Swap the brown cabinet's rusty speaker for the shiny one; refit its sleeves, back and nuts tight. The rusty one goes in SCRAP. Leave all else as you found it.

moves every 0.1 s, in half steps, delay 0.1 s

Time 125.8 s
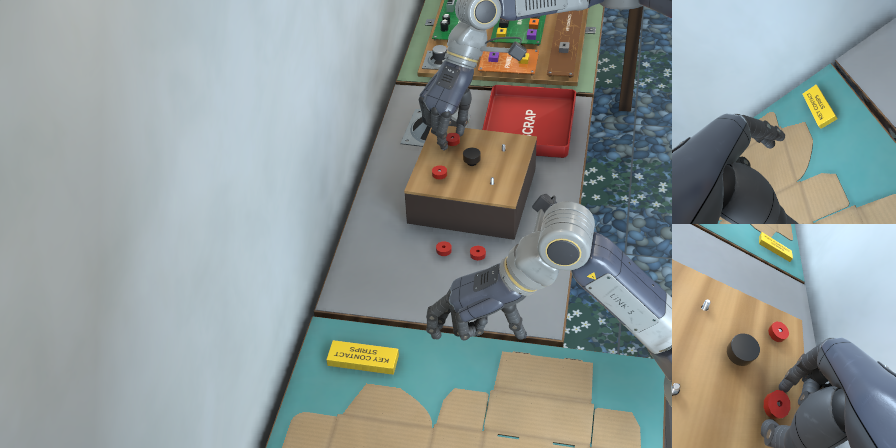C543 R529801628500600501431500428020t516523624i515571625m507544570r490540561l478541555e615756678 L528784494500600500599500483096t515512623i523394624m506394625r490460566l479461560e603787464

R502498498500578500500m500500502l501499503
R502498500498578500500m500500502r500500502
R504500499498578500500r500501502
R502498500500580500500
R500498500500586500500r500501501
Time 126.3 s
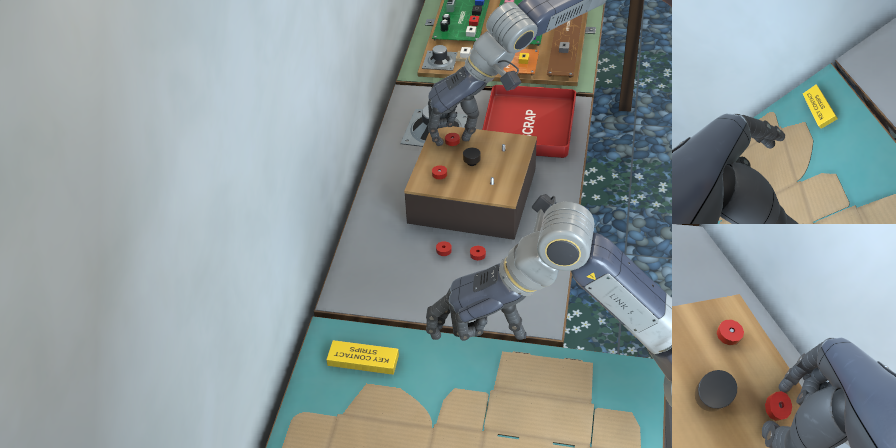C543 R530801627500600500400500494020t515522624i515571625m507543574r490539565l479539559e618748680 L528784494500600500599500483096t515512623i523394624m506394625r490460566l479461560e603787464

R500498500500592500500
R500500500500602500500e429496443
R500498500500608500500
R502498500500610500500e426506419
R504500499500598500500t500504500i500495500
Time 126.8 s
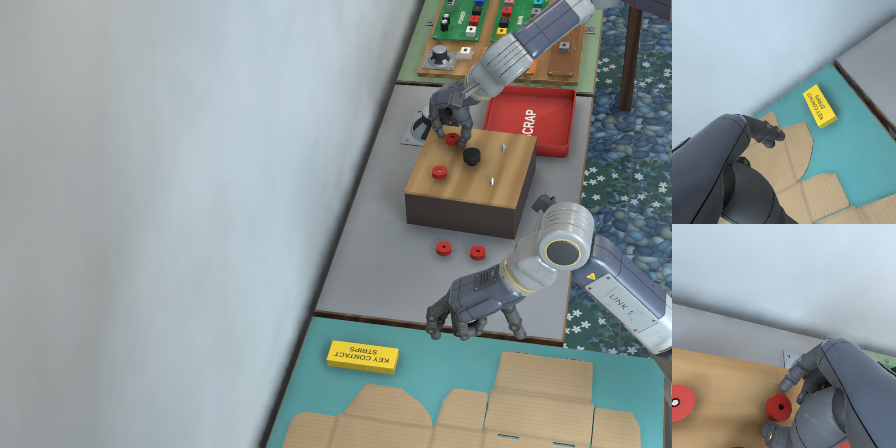C543 R529801627499600500436500577020t515522624i515571625m507543574r490540566l479539559e602747668 L528784494500600500599500483096t515512623i523394624m506394625r490460566l479461560e603787464

R504500499502574498500
R504500501500538498500t500504500i500494500
R504500501500496498500t500503500i500495500
R504500501500456500500t500503501i500499500e521488533
R502500502500418500500t499500500
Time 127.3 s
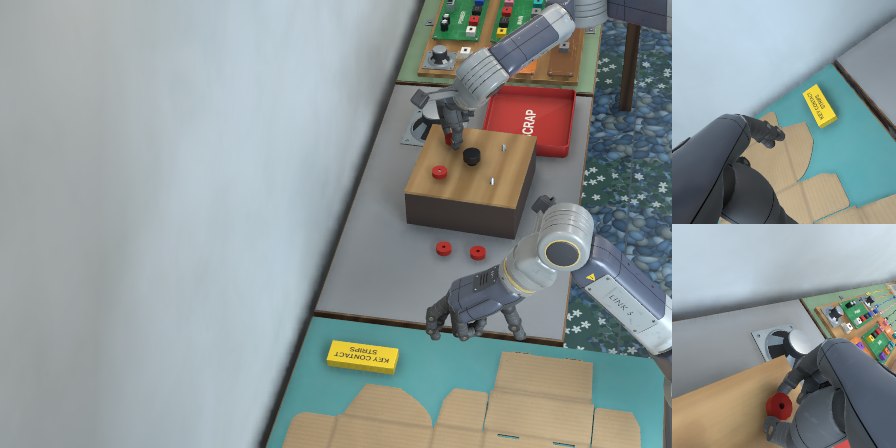C543 R529801627500600500467500594013t516527624i515567626m507543574r490540566l479539559e593749656 L528784494500600500599500483096t515512623i523394624m506394625r490460566l479461560e603787464

R502500502500398500500t499503499i501492498e561490574
R504498501500392500500t500509498i502487497m500500497r500500498l500500498
R504498501500394500500t500514496i502484495r500500497e574504566
R502498500500400500500t500513496m500500497r500500497l501500497e568498555
R502498500498406500500t500514496i502484495m500500497r500500497e554492539
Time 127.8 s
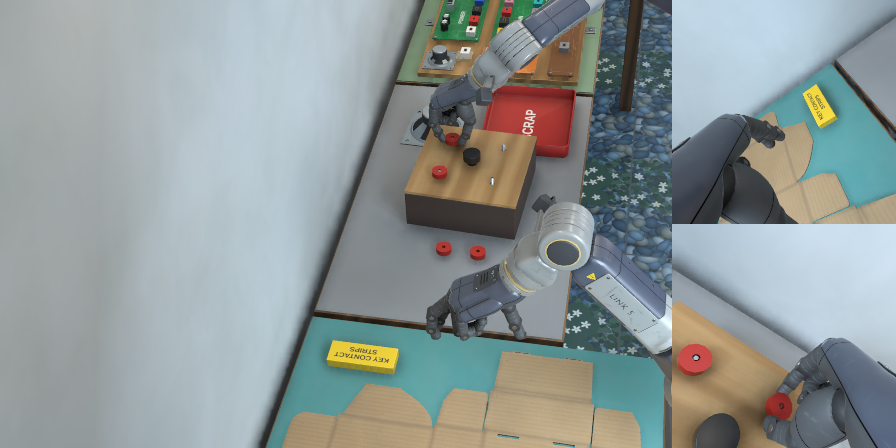C543 R529801627500600501404500528010t516528624i515564625m507544571r490540563l479539557e609747675 L528784494500600500599500483096t515512623i523394624m506394625r490460566l479461560e603787464

R502498502498416500500m500500497r500500497l501501498
R502498502498422502500m500500497r500500497l500500498
R502498502498424502500m500500497r500500497l500500498
R500498502500426500500
R500498502500426500500m500500497r500501498l500501498e484528486
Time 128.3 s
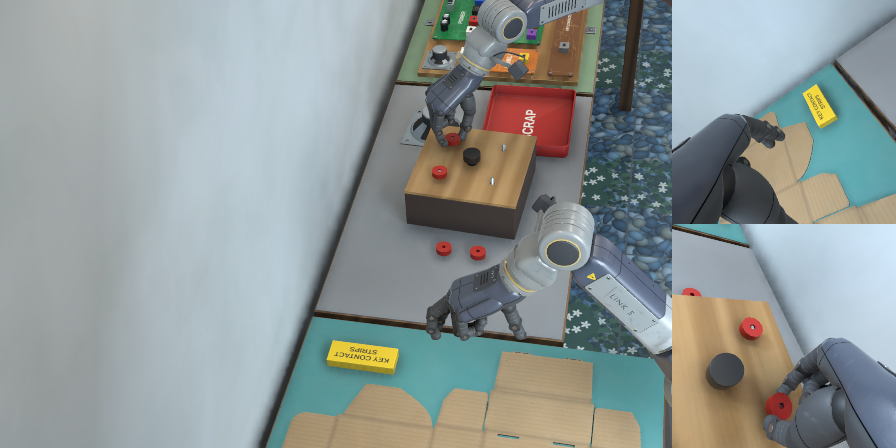C543 R530801627500600500412500452011t517528624i515564625m507544566r490540559l479540554e619750681 L528784494500600500599500483096t515512623i523394624m506394625r490460566l479461560e603787464

R500498502500420500500
R500498502500410500500
R500498502500402498500t498514496m499501498r499501499l500501499
R500498502500396498500
R500498502500400500500t498509498i501490498m500501500r500501499
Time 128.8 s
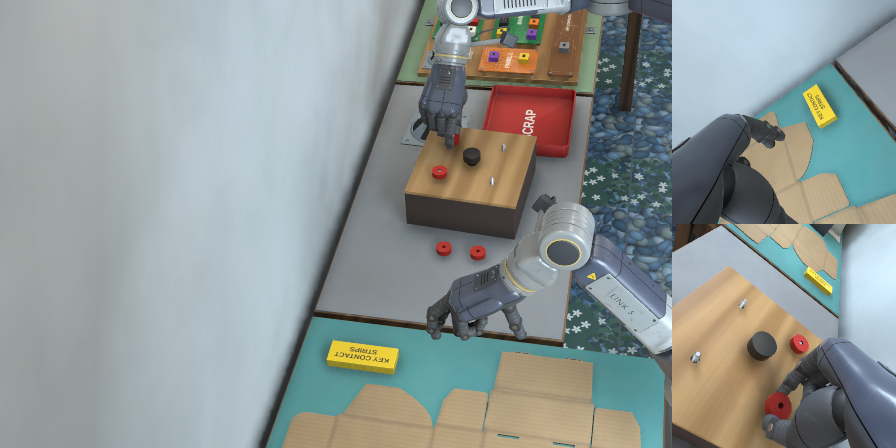C543 R530801627500600501478501402011t518528624i515564625m506544563r490541557l478541552e608756672 L528784494500600500599500483096t515512623i523394624m506394625r490460566l479461560e603787464

R500498502498420500500t499502500i500498500m501499501r501500500l500499500
R500498502500444500500t500499500i500501500r501499501l500499501
R502498500500472500500t499497500i500502499r500499501
Rt499496500i500502499
R504498501t499495500i500505500m500500501r500500501
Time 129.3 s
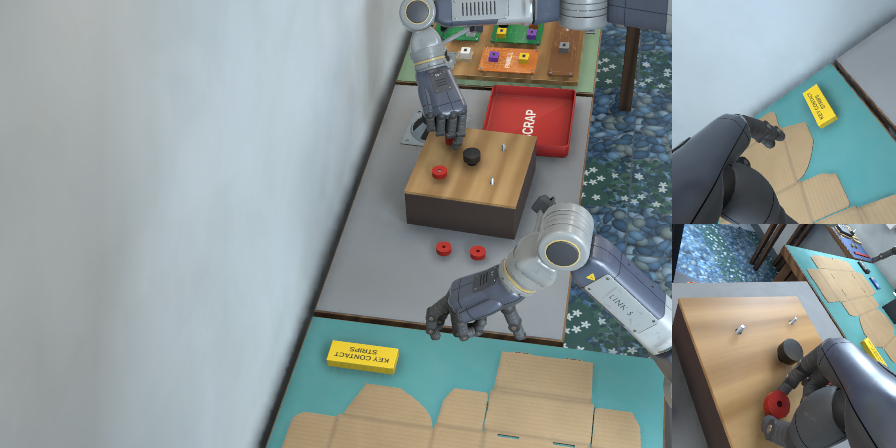C543 R529801627499600500532500405014t518526624i515566625m507544564r491540558l478540552e593752656 L528784494500600500599500483096t515512623i523394624m506394625r490460566l479461560e603787464

Rt498497500m499500505r500500502l500500502
Rm499500506r499501504
Rm499500506r499500504l501499505
R502500500500510500500t499500500m500500502
R502500502500526500500m500500502r500500502l501499504e520502527
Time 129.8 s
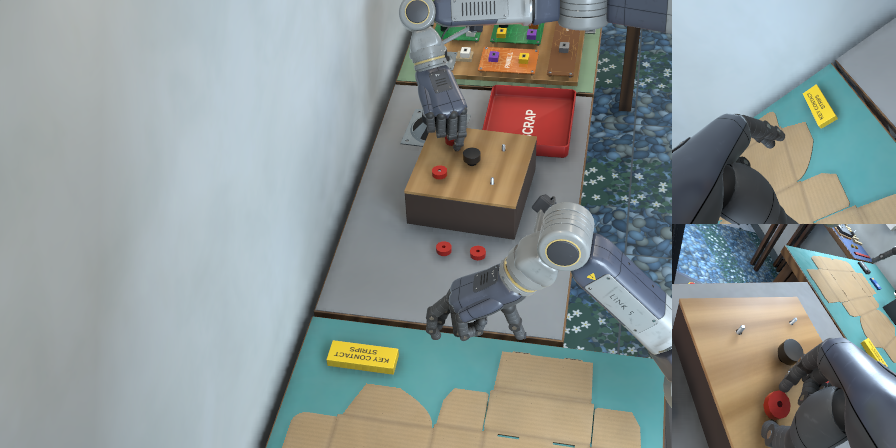C543 R529801627500600500531500405020t516522624i515571626m506543570r490541562l479540557e593752656 L528784494500600500599500483096t515512623i523394624m506394625r490460566l479461560e603787464

R504500501502556500500m500500502r500500502l500500502
R504498501502588500500r500500502
R504498501498604500500m500500502r500500502e584526577
R502498502498604502500m500500502
R502498500498596502500e561494548
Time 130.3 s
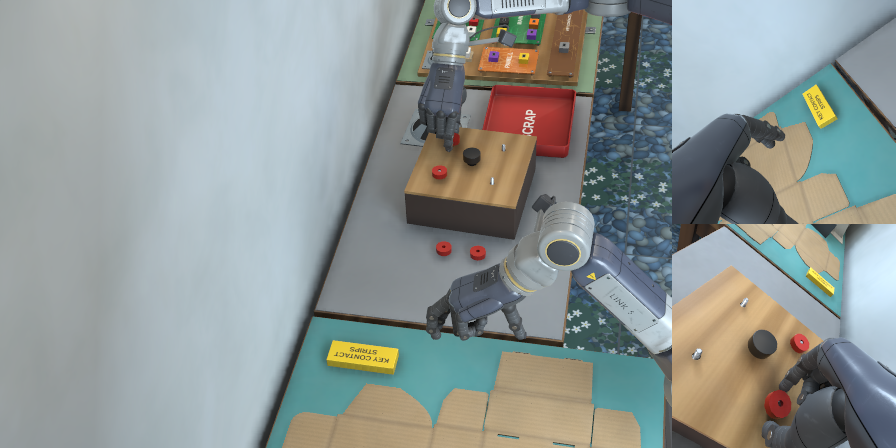C543 R530801628501600501460501408020t515522624i515571626m506543573r490540565l479539559e608756672 L528784494500600500599500483096t515512623i523394624m506394625r490460566l479461560e603787464

R502498498498586502500
R502498498498580500500
R502498498498578500500
R502498500500578500500e498476502
R502498500500578500500
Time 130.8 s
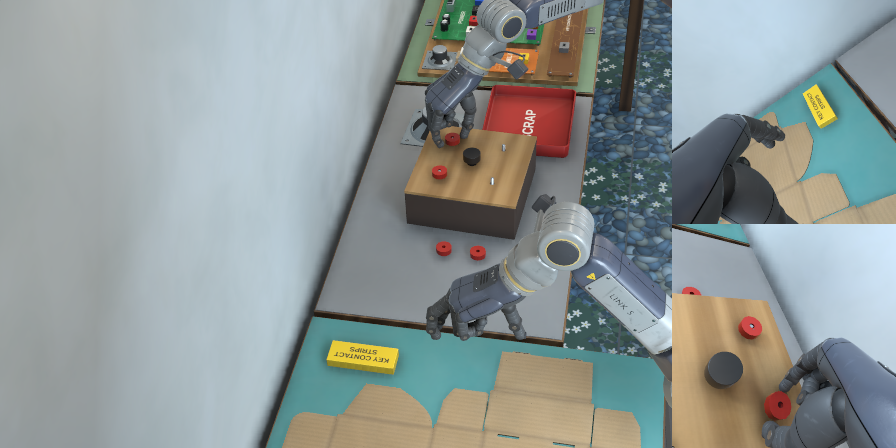C543 R530801627500600501406500465020t515522624i515571626m506543574r490541566l479539559e619751681 L528784494500600500599500483096t515512623i523394624m506394625r490460566l479461560e603787464

R502498498498582500500
R500498500500586500500e453486470
R500500500500592500500
R500500500500600502500e429492443
R502500502500608500500
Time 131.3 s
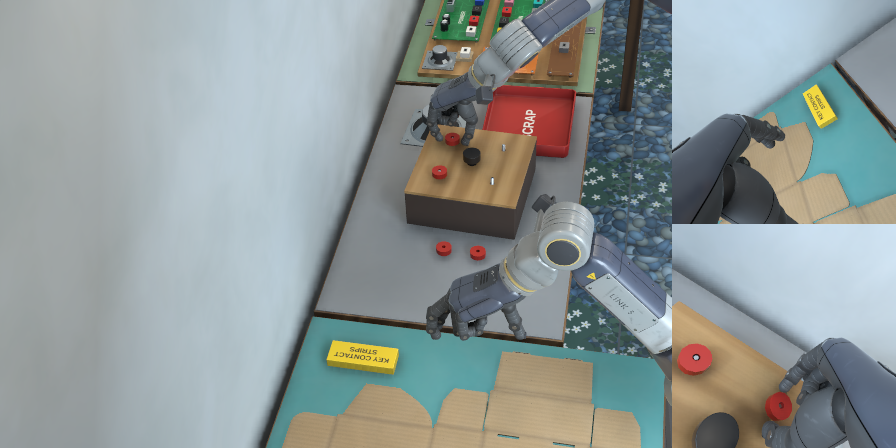C543 R530801627500600500411500545020t515522624i515571626m506543574r490541566l479539559e610747675 L528784494500600500599500483096t515512623i523394624m506394625r490460566l479461560e603787464

R502496502500610500500
R502498500500596500500t500505500i500494500e439508424
R504500499502574498500
R504500499502540498500t500505500i500494500
R504500499500498498500t500504500i500496500
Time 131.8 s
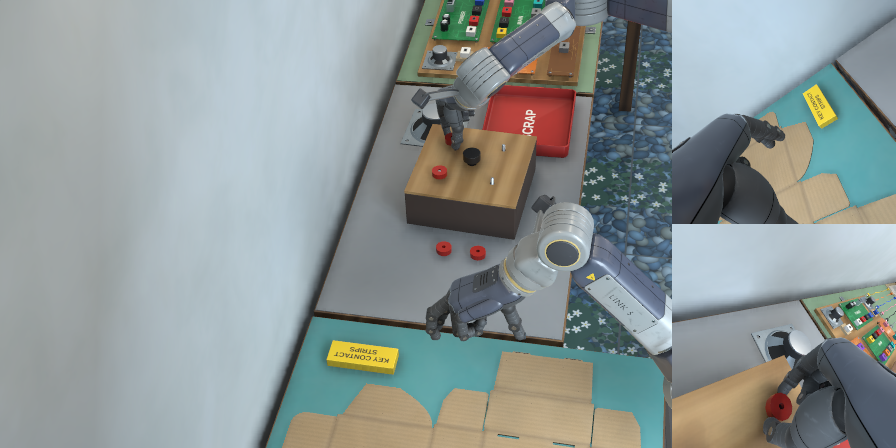C543 R529801627499600501474499597013t515526624i515567626m506543574r490541566l479539559e593748657 L528784494500600500599500483096t515512623i523394624m506394625r490460566l479461560e603787464

R502500502498454498500t500502500i501495499
R502500502500418500500t500506498i501490497m500501499r500500499l500500499e548488566
R504500501500398500500t500511497i502486496m500500497r500500497l501500497
R504500501500392500500t500510497i502489497m500500497e573496577
R504500501500394500500t500511497i502488497m500500497r500500497l501501497
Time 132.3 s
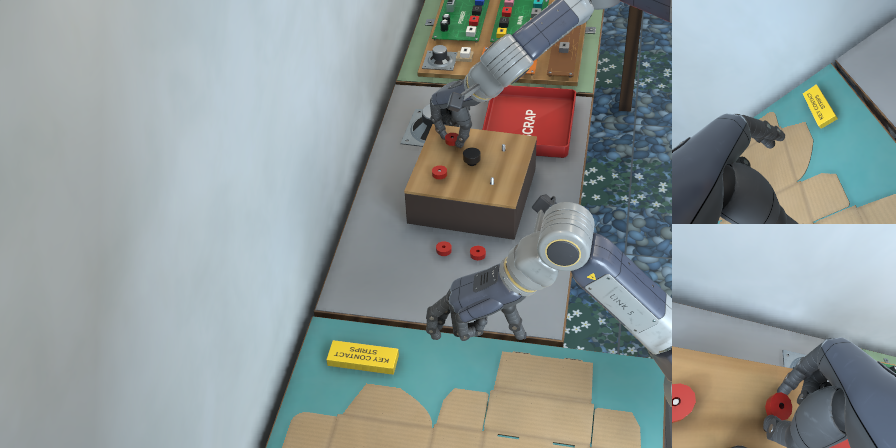C543 R529801627500600501422500562011t516528624i515565625m506543572r490540564l479539557e601747667 L528784494500600500599500483096t515512623i523394624m506394625r490460566l479461560e603787464

R502498502498400500500t500512497i502487496m500500497r500500497e566500551
R502500502498408500500t500513497i502486496m500500497l500500498e554490539
R502500502498416500500m500500497r500500497l500500498
R502498502498422500500m500500497l500500498
R500500502498426500500m500500497r500501497l500501498
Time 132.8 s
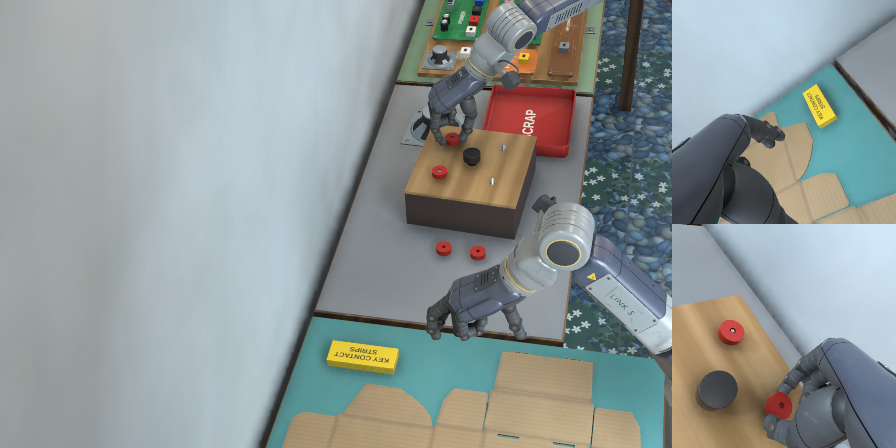C543 R530801627500600501402501478011t516529624i516565626m507544567r490540559l479540554e617746680 L528784494500600500599500483096t515512623i523394624m506394625r490460566l479461560e603787464

R500500502498426500500
R500498502500426500500m500501498l500501498e484530486
R500498502500422500500t499513496m500501498r500501499
R500500502500412500500
R500500502500402500500
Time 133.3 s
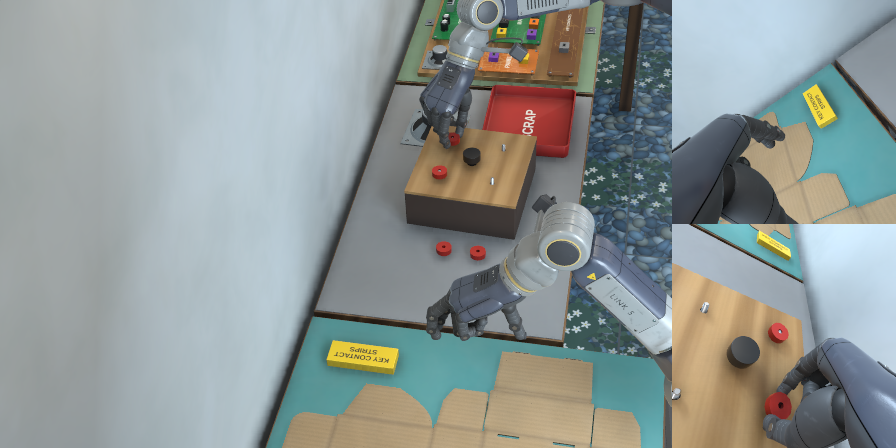C543 R530801627500600501442501418011t517529624i516565626m507545563r490542557l478541551e615754678 L528784494500600500599500483096t515512623i523394624m506394625r490460566l479461560e603787464

R500500502500396498500r499501499
R500500502500400498500t499508498i501491498r500501499
R500500500500418500500t500502500i500498500r501500500
R502498500500448500500t500499500i500501500r500499501
R502498500500490498500t499497500i500502500e490488483
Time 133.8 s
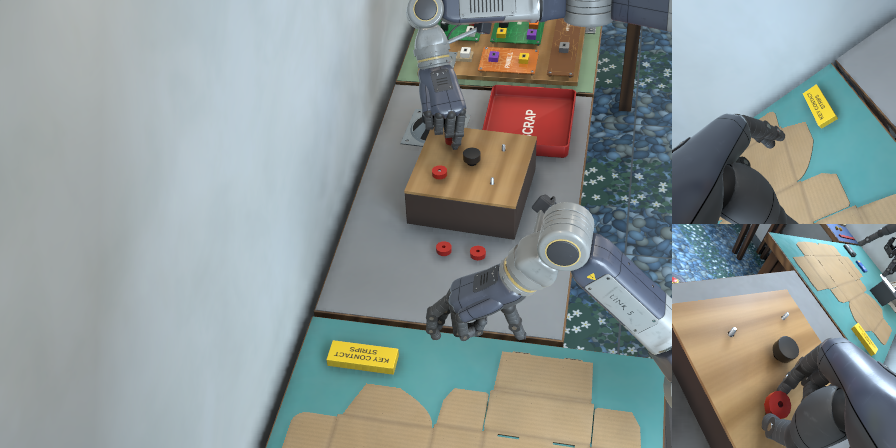C543 R529801627499600500524500403012t519528624i515566626m507545563r491542556l478541551e596753660 L528784494500600500599500483096t515512623i523394624m506394625r490460566l479461560e603787464

R502500502502532498500t498496500i500503500
R504500501502572500500t498496500i500505500m500500501r500500501l500500501
R504498501500598500500t498497500m500499506r500498503l500499503e580528580
R504498501498604500500m500498507r500499506
R504500499498602502500m500499507l501498505e568502555
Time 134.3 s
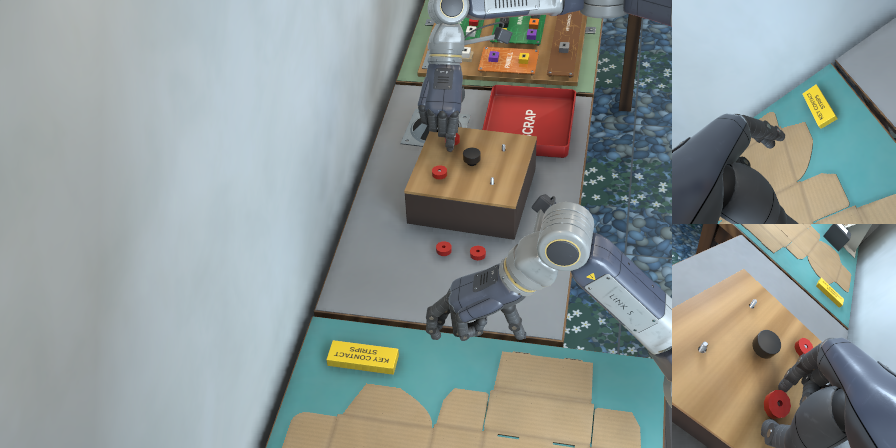C543 R529801628500600501470501405020t516523624i515571626m507544567r490540559l478541553e605756670 L528784494500600500599500483096t515512623i523394624m506394625r490460566l479461560e603787464

R502498498498592502500m500500505r500499503l500499503
R502498498498582500500m500501504r500500502l500500503
R502498498500578500500r500500502l500500502
R502498500500576500500r500500502l501499502
R502498500498576500500r500500502l501500502
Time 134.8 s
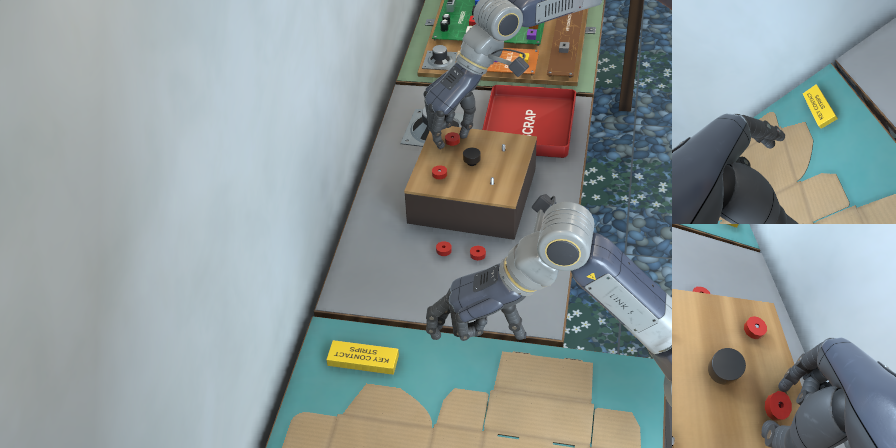C543 R530801627500600501409501458020t516523624i516572626m507544574r490540565l478539558e619752681 L528784494500600500599500483096t515512623i523394624m506394625r490460566l479461560e603787464

R502498500498580500500
R502498500500584500500l500500501
R500498500500588500500
R500500500500598500500e435496451
R500500500500606500500
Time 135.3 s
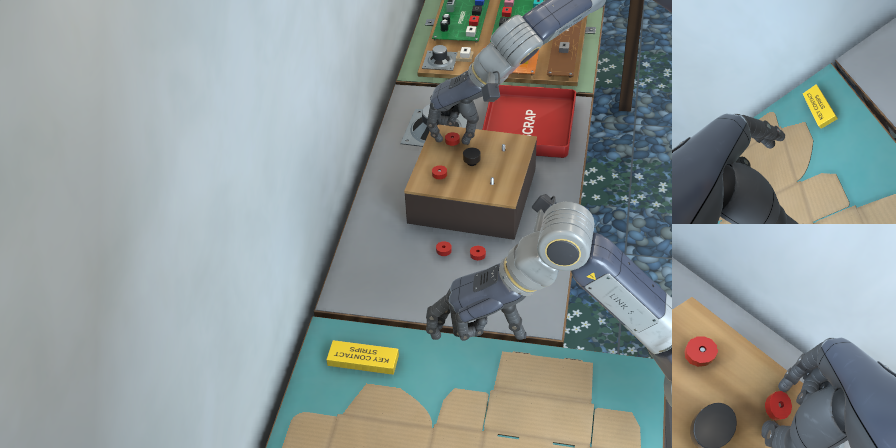C543 R530801627500600500407501536020t516523624i516572626m507544574r490540566l479539560e612747677 L528784494500600500599500483096t515512623i523394624m506394625r490460566l479461560e603787464

R500498500502608500500e422504422
R502498500502606500500t499504500i499494499
R504498499500586500500t499505500i499493499e446504429
R506502499500560498500i500494500
R504500501500518498500t500504500i500496500
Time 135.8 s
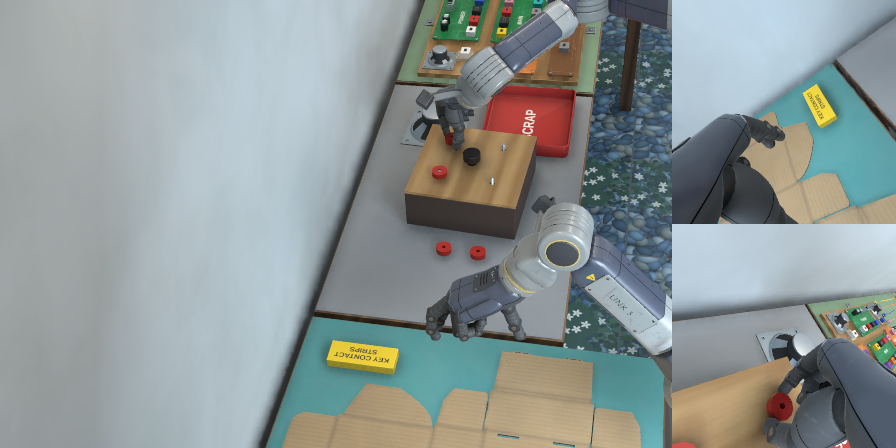C543 R529801627499600500471500596014t515526624i515567625m507544574r490540566l479539560e594748658 L528784493500600500599500483096t515512623i523394624m506394625r490460566l479461560e603787464

R504500501500476498500t500501500i500498500
R502500502500436500500t501506499i501492498m500500499r500500498l500500499
R502500502500406500500t500512496i502487496m500500497r500500497l501500497e554488571
R504500501500394500500t499514496i502487496r500500497
R505500503500392500500t499515496i502487496m500500497r500500497l501501497e575500572
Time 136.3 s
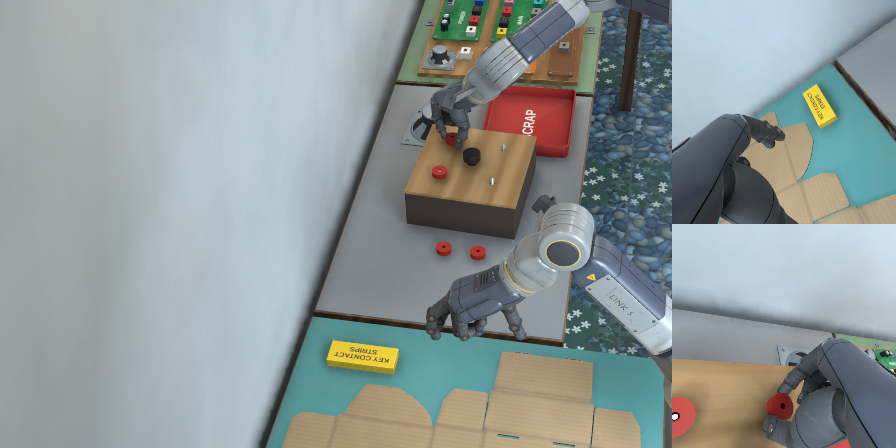C543 R529801627500600500429500571011t516528624i515565625m507544572r490540564l479539558e599747665 L528784493500600500599500483096t515512623i523394624m506394625r490460566l479461560e603787464

R505498503500396500500i502487496m500500497r500500497
R503498504500402500500m500500497r500500497l500500498e561494546
R503500504498410500500m500500497r500500497l500500498e547492532
R501498506498420500500
R501498506498424502500m500500497r500501497l500501498
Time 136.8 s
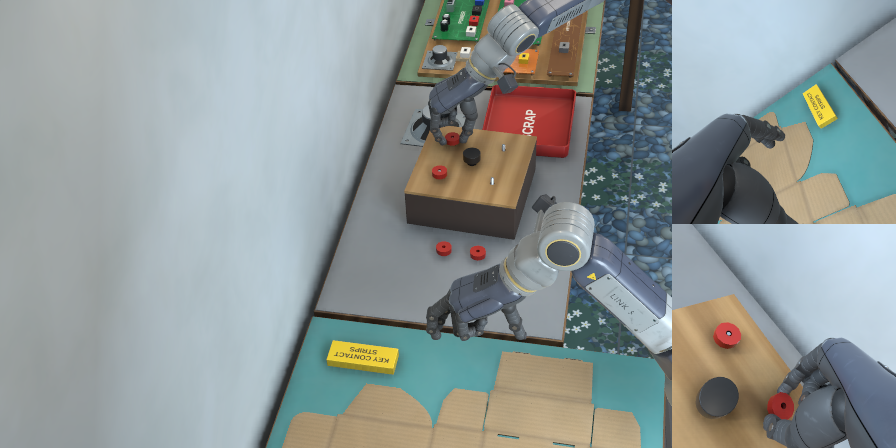C543 R530801627501600501401501486010t517529624i515565625m507544567r490540559l479540554e616746680 L528784494500600500599500483096t515512623i523394624m506394625r490460566l479461560e603787464

R501498504498424502500
R499498504500426500500t498513496m500500497l500501498
R499498504500424500500
R499498504498416500500m500501498r499501499l500501499
R499500504498406500500
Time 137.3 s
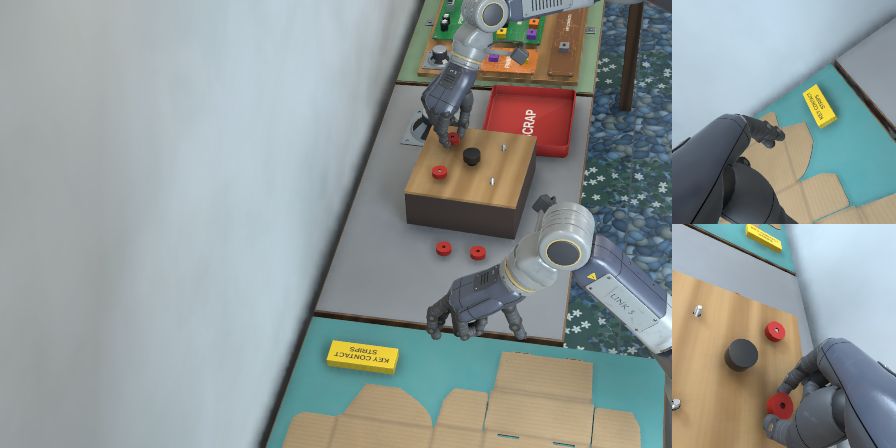C543 R530801627501600501436501423011t517528624i515565625m507544563r490541557l478541551e616754679 L528784494500600500599500483096t515512623i523394624m506394625r490460566l479461560e603787464

R499500504500398500500
R498500502500394500500t497512497i502488497r500501500
R498498500498408500500t498505499i501494499
R498498500498430500500t500499500i500499500r500499500
R498498500500458500500t500498500i500501500r500499500
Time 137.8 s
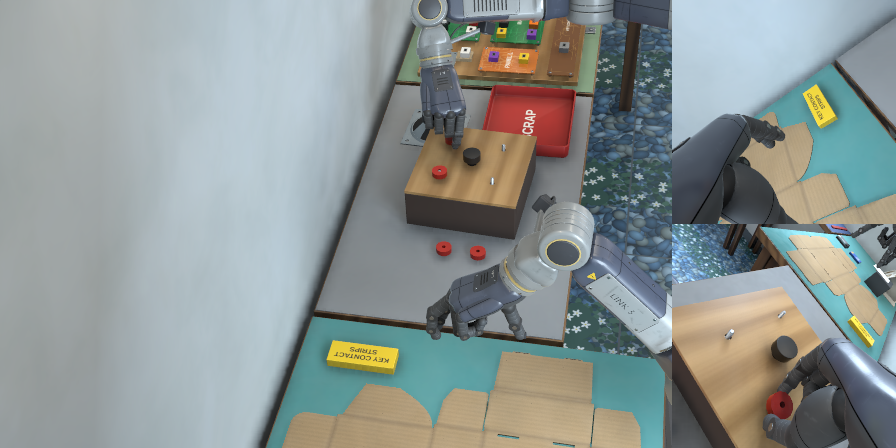C543 R530801628500600500520500402012t517528624i515566625m507545563r490542556l478542551e598753662 L528784494500600500599500483096t515512623i523394624m506394625r490460566l479461560e603787464

R500500500500484500500t500497500i500502500
Rt500496500i500503500
R504498499i500503500
R504498499m500500501r500500501l500499501
Rt499499500m500499505r500499504l501498503
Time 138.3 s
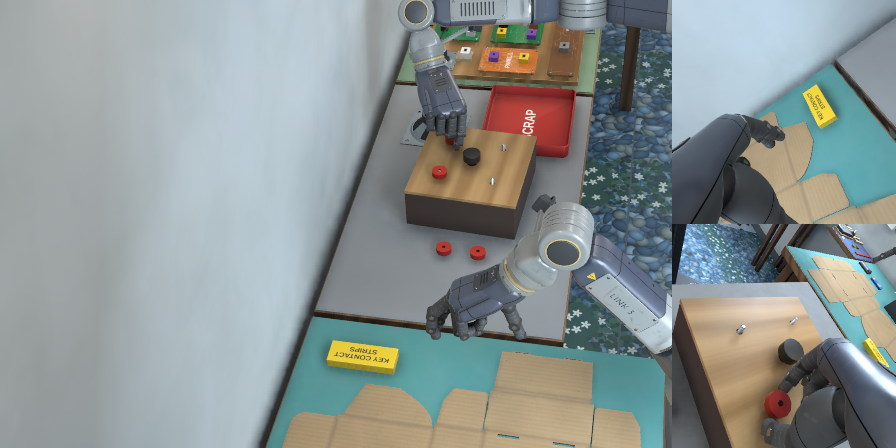C543 R529801627500600500532500405019t517524624i515570626m507545563r490541556l478542551e593751655 L528784494500600500599500483096t515512623i523394624m506394625r490460566l479461560e603787464

R504498499500512500500i500501500m499499506l501498505
R504498499500528500500t498499500i500501500m499500506r500500506e523506533
R504498501500556500500m500500506
R504498501500588502500m500500505r500501503l500500502e574526581
R504498501498602502500r500500502
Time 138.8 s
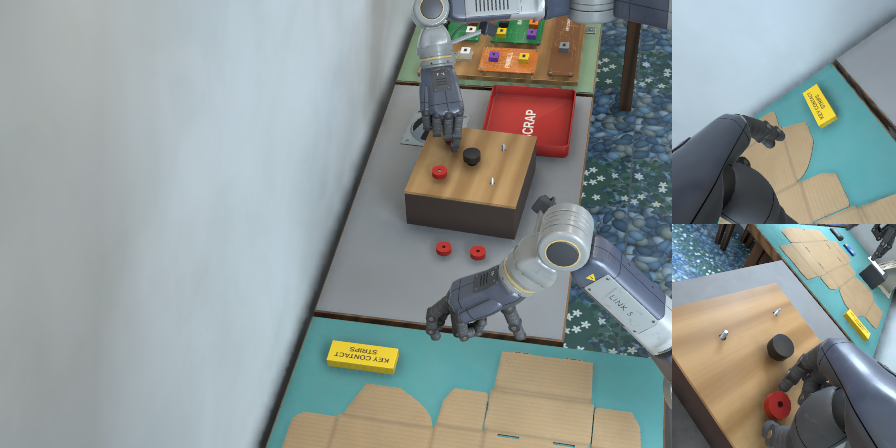C543 R529801627500600501499501400020t515523624i515571626m506544572r490540564l479539556e598753663 L528784493500600500599500483096t515512623i523394624m506394625r490460566l479461560e603787464

R504498501498604502500m500500502r500500502l500500502e578508564
R502498500498596500500
R502496498498586500500l500500502
R502498498498580500500
R502500498500578500500
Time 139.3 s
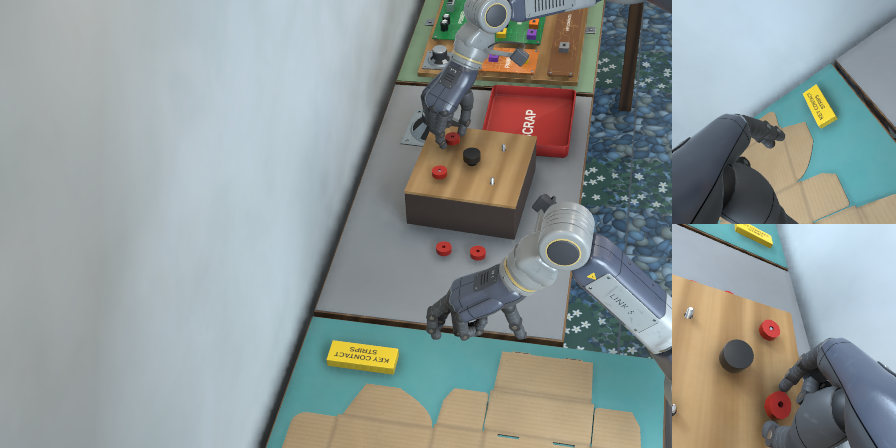C543 R530800627500600501421501439020t515522624i515571626m506544574r490541566l478539559e617754679 L528784494500600500599500483096t515512623i523394624m506394625r490460566l479461560e603787464

R502498500500578500500
R502498500500578500500
R502500500500582500500
R500498500500586502500
R500498500500592502500
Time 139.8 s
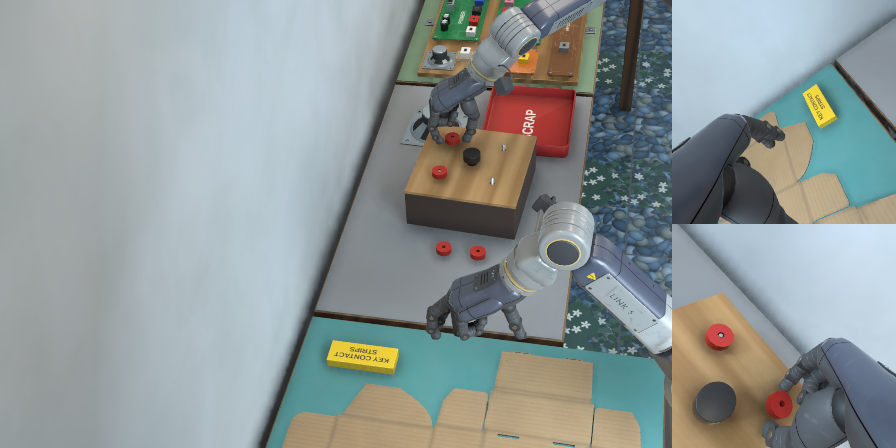C543 R530801627501600501401501511020t515522624i515571626m506544574r490541566l478539560e615747679 L528784494500600500599500483096t515512623i523394624m506394625r490460566l479461560e603787464

R502500500500600500500e432496445
R502500500500608500500
R500498500500610500500e424504418
R502500500500596500500t500505500i500494500
R504498499500574498500
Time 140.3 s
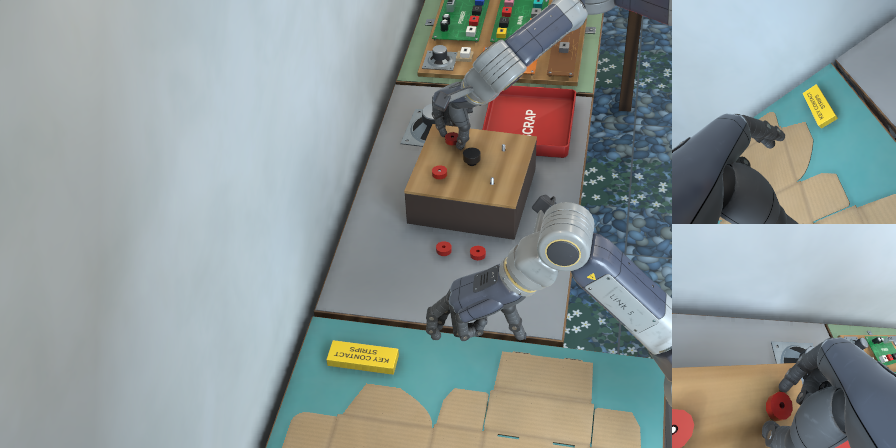C543 R529800627499600500452499588020t515523624i515571626m506544574r490541566l478539560e598747663 L528784494500600500599500483096t515512623i523394624m506394625r490460566l479461560e603787464

R506500501500540498500i500494500
R504500501500498500500t500504500i500499500
R502500502500454500500t499500500i500497499e523490535
R502500502500418498500t500505499i501492498m500500499r500500499l501500499
R504498501500398498500t501510497i502487496m500500497r500500497l501500497e561486574
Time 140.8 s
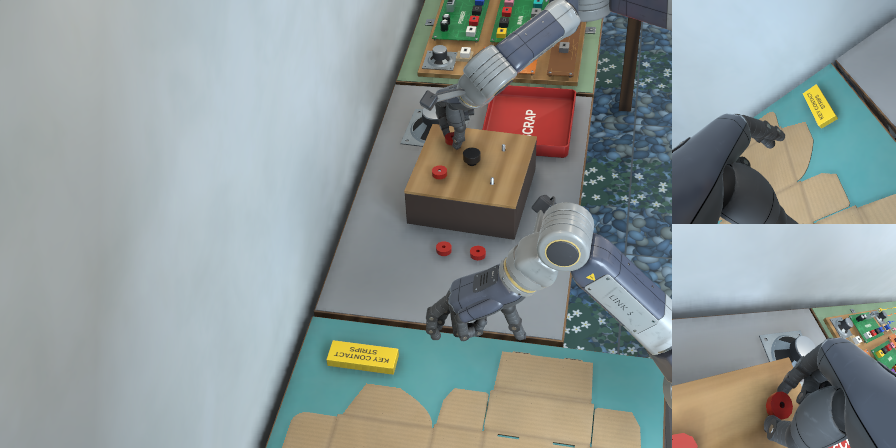C543 R529800627500600500453500588012t515527624i515566626m506544574r490541566l478539560e595748659 L528784494500600500599500483096t515512623i523394624m506394625r490460566l479461560e603787464

R504500499500392500500t501513496i502485496
R504500499498396500500i502486496m500500497r500500497l501500497e574502566
R502498500498402500500t500513497i502486496m500500497r500500497e568498555
R502498500500406500500m500500497l500500498e554494539
R502498500500416500500m500500497r500500497l500500498
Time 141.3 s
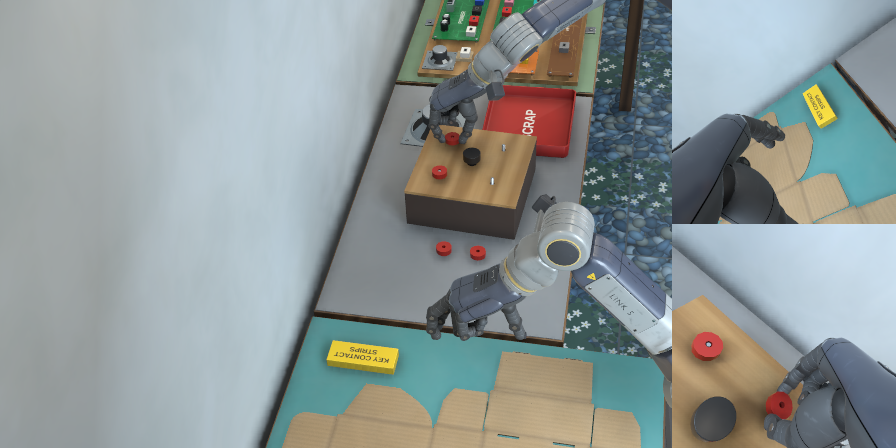C543 R530801627501600501400500510010t516529624i515565625m507544570r490540561l479539556e613746677 L528784494500600500599500483096t515512623i523394624m506394625r490460566l479461560e603787464

R502500500498424500500
R502498502496426501500m500500497r500501497l500501498e515528506
R502498502498424500500
R502500500500424502500m500500497l500501498
R500498500500420502500r499501498
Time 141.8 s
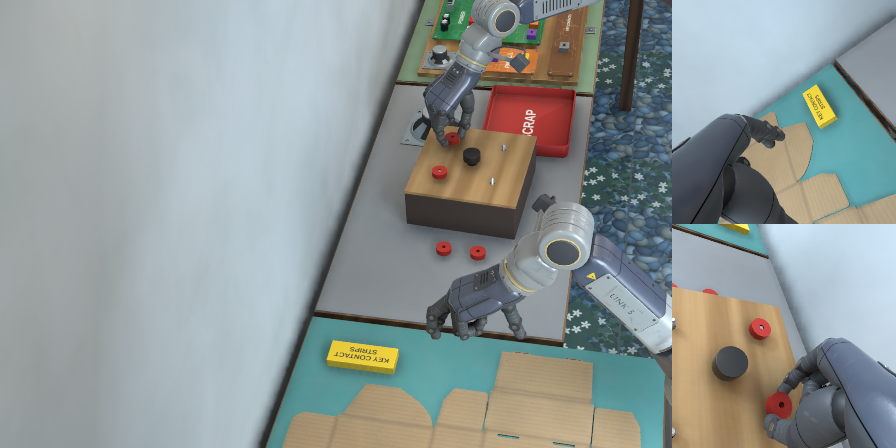C543 R530800627500600500420500440010t516529624i515565625m507544565r490541558l479540553e619751681 L528784494500600500599500483096t515512623i523394624m506394625r490460566l479461560e603787464

R500498500500410500500
R502500500500402500500t499513496m500501498r500501499l500501499
R502500500502396500500
R502500500502400500500t499509498i501491498m500501500
R502500500500418500500t500502500i500498500m500499501l500499500
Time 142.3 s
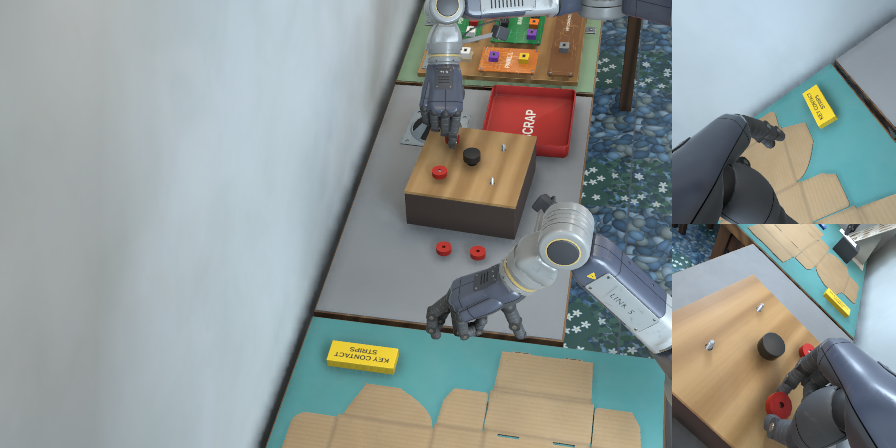C543 R530801627500600500497500400011t516529624i515565625m507545562r490542556l478542551e604755669 L528784494500600500599500483096t515512623i523394624m506394625r490460566l479461560e603787464

R502498500500448500500t500499500i500501500m500499501r499500500l500499501
R502498500502490500500t500498500i500502500e488488486
R502500500504532499500t499497500i500504500
R503500504502572500500t499496500i500505500m500500501r500499501
R503500504500598502500t498496500m500499506r501498503l500500503e580522582
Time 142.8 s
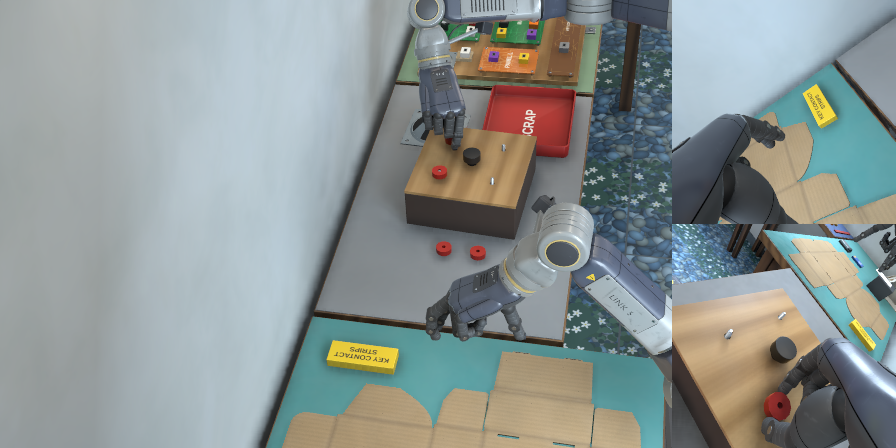C543 R529801627500600501509500400016t517525625i515568626m507544563r489542556l478541552e597753661 L528784494500600500599500483096t515512623i523394624m506394625r490460566l479461560e603787464

R505498503500604502500t499498500i500502500m500499507r501499506l501499503
R504498499500602500500m499500506r500500504
R502498498500592500500t499500500m499501505r500500503l501498503
R502498498498582502500m500500502r500500502l501499503e534472528
R502498500498578502500m500500502r500500502
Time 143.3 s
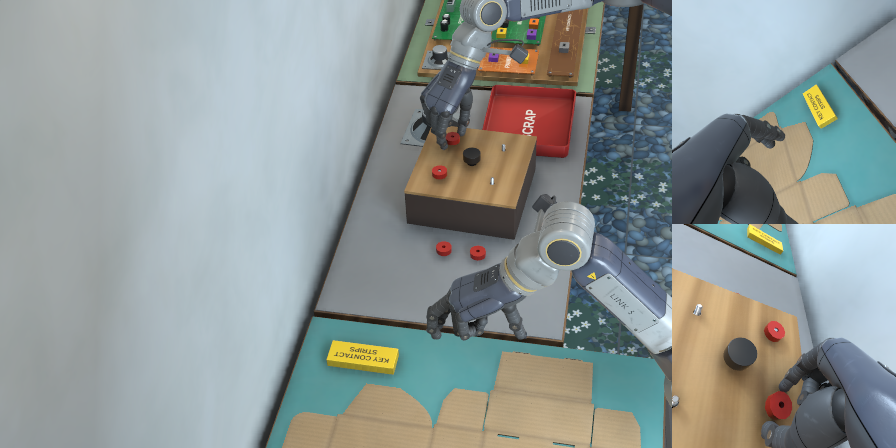C543 R530801627500600501425501433020t515522625i515571626m506543572r490540562l479539556e616755678 L528784494500600500599500483096t515512623i523394624m506394625r490460566l479461560e603787464

R502498500500576500500m500500502r500500502l500500502e503472506
R502498500500576500500r500500502
R502500500500580500500r500500502
R500500500498586500500l500501501
R500498500498588500500
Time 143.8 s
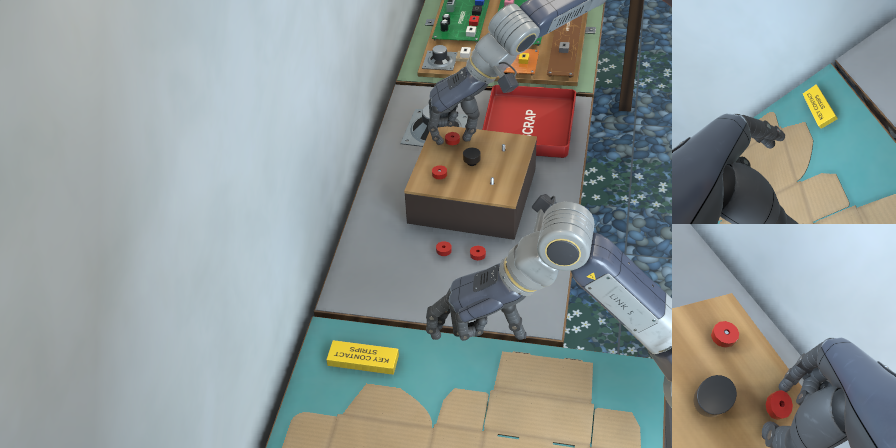C543 R530801627500600501400500502020t515522625i515571626m506543574r490540566l479539559e617747680 L528784494500600500599500483096t515512623i523394624m506394625r490460566l479461560e603787464

R502498500500596500500e435492451
R500498500500606500500
R500498500502610500500e422504422
R502500500502606500500t500505500i500495500
R504500499500586498500t500506500e448506431
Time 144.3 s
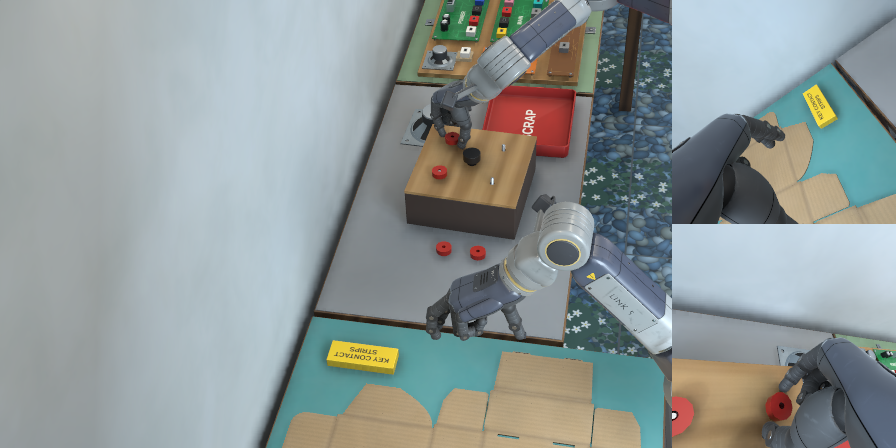C543 R529800627499600500444499583020t515522625i515571626m506543574r490540566l478539559e600747666 L528784494500600500599500483096t515512623i523394624m506394625r490460566l479461560e603787464

R506502501500560498500t500506500i500494500
R504498501500518500500t500501500i500498500
R504500501500476500500t500504499i500494499m500500499r500500499
R502500502500434500500t501509497i501489497m500500497r500500497l500500498e533492548
R502500502500404498500t501511497i502487496l501500497
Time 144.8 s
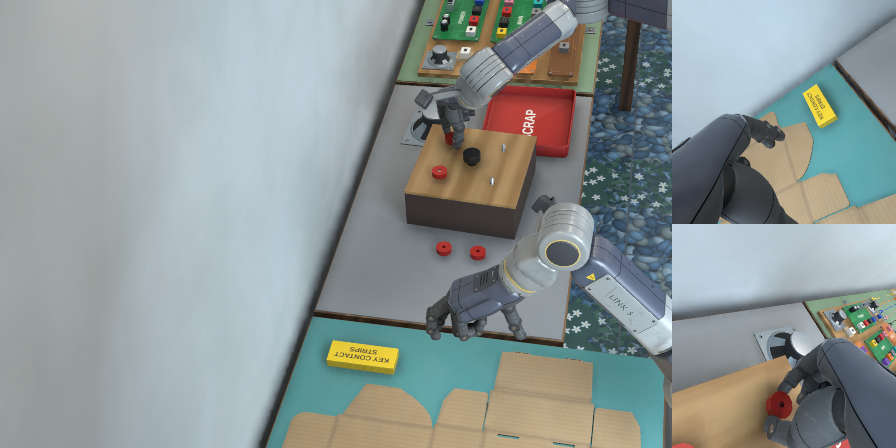C543 R529801627499600500461500592012t515528624i515567626m506543574r490540565l478539559e594748658 L528784494500600500599500483096t515512623i523394624m506394625r490460566l479461560e603787464

R502500502500394498500i502489497m500500497r500500497e565492574
R502498500500394500500t500509498i501491498m500500497r500500497l501501498
R504498499498398500500t500510498i501490498m500500497r500500497l500500498e571504559
R502500500498404500500t500512497i502488497m500500497r500500497l500500498e561492546
R502500500498412500500t500513496i502486496m500500497r500500497l500500498
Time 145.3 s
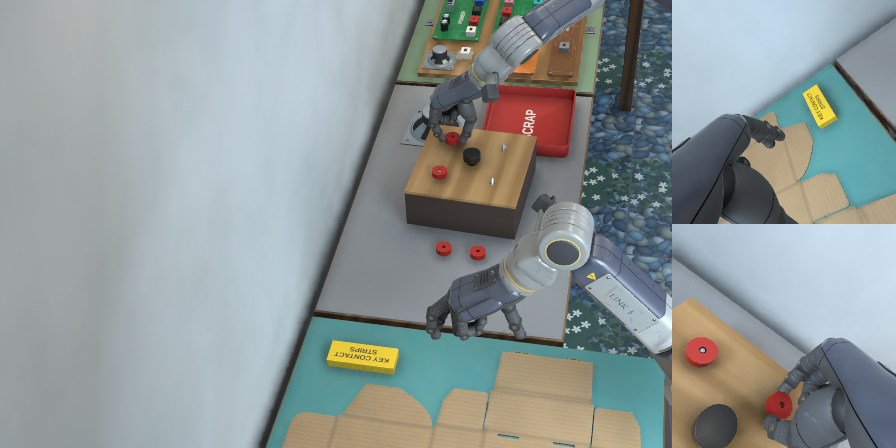C543 R530800627501600501402501519011t516529624i515566626m506543569r490540560l479540555e611746676 L528784494500600500599500483096t515512623i523394624m506394625r490460566l479461560e603787464

R502498502498420500500t500514496i502485496m500500497l500501498e533512520
R502498502498424502500t501514496m500500497r500501498l500501498
R502498500500426502500l500501498
R500498500500426500500m500501498r499501499
R500500500500422500500
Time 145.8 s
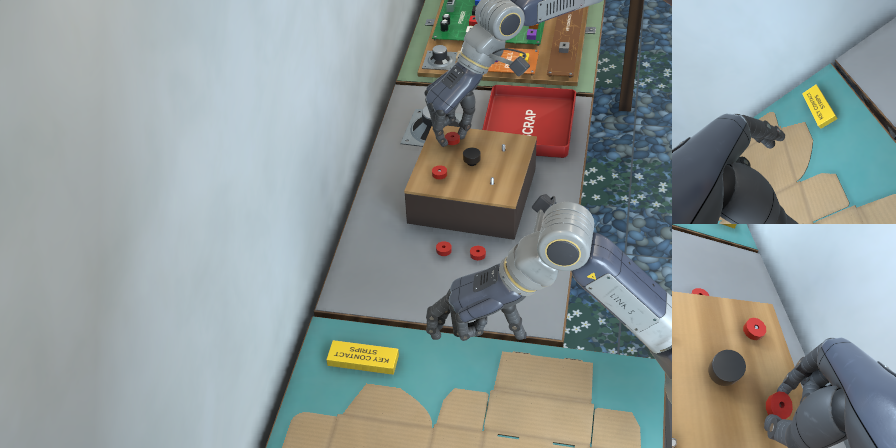C543 R530800627500600500416500446010t515529624i515565626m506543564r491541557l478541552e619750681 L528784494500600500599500483096t515512623i523394624m506394625r490460566l479461560e604787464

R502500500500414500500t500514496m500501499r499501499l500501499
R502500500500406500500
R502500500500398500500
R502500500502394500500t499513496i502487496r500501499
R502500500502408500500t500506499i501494499
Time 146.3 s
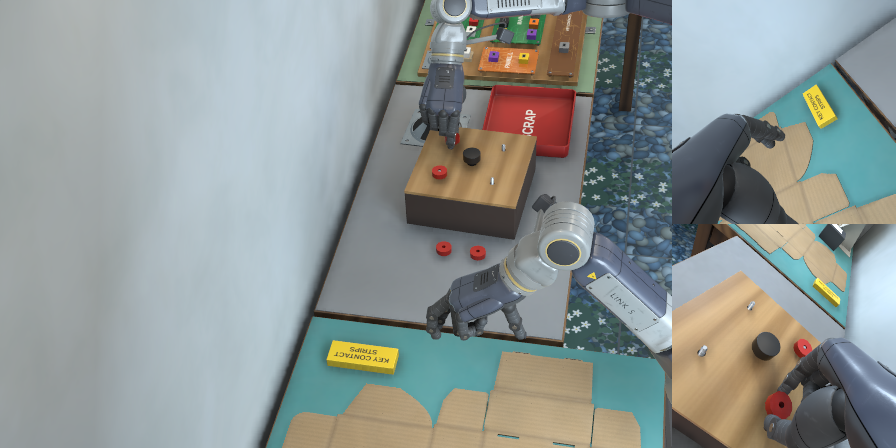C543 R530801627500600500487500401011t516529624i515565626m506545563r490542556l478542551e606756671 L528784494500600500599500483096t515512623i523394624m506394625r490460566l479461560e603787464

R502500500502430500500t500499500i500501500r500499500
R502498500502458500500t500498500i500502500r500499501
R502498500502484500500t499498500i500503500
R504500501502496500500t499497500i500504500
R504500501t498496500i500505500m500499504r500500502l501498502
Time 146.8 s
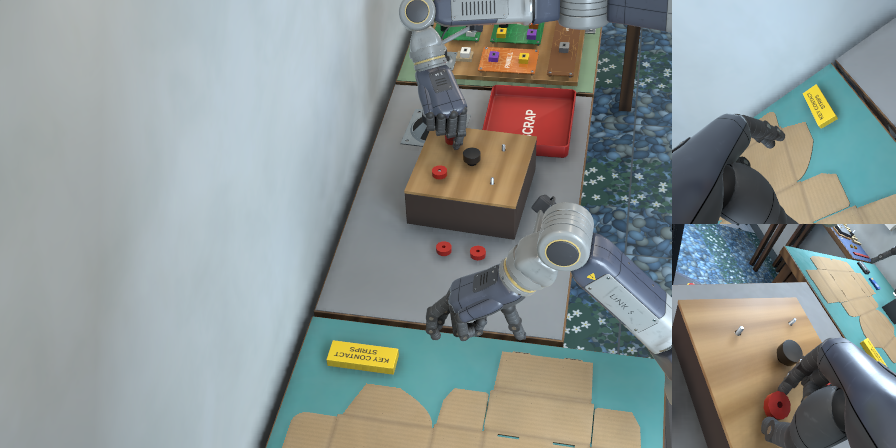C543 R529800627500600500531500405016t517525625i515568626m506545563r490542556l478542551e593751656 L528784494500600500599500483096t515512623i523394624m506394625r490460566l479461560e604787464

Ri500503500m500500506r500499506l500499503
Rm500500506l501498505
R502498502500512500500t499500500m500500506l500499504
R502498502500528500500m500500502r500500502e523504531
R505498503500556500500m500500502r500500502l500500502
